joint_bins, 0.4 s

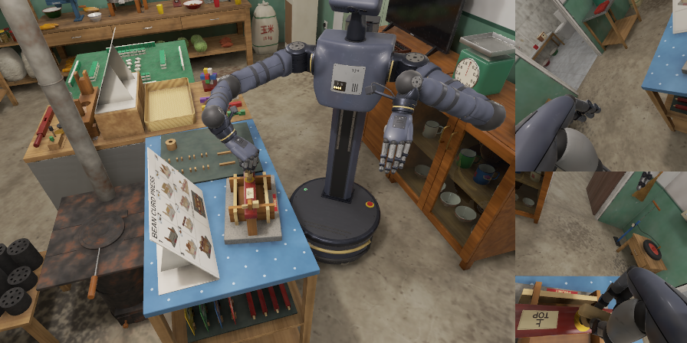R joints 81 40 -68 64 110 -85 -65, 614 -223 206, 1 0 -100, 3 100 0, 3, tips 13 32 124, 16 56 126, 7 45 63, -10 43 56, -22 42 51. L joints 81 50 -58 118 63 -98 58, 520 200 297, 0 0 -100, -100 0 0, 96, tips 15 12 123, 21 -106 124, 4 -106 125, -13 -107 122, -28 -104 102. Torso joints 663. Base. Camera 1402 176 957, -68 -32 -65, -38 92 -5

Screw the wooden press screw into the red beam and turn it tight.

128 131 129 131 128 127 129 5 125 116 131 126 139 132 128 128 128 128 128 128 128 128 128 128 128 128 128 128 128 128 255 128 128 128 128 128 128 128 128 128 128 128 128 128 128 128 128 128 128 128
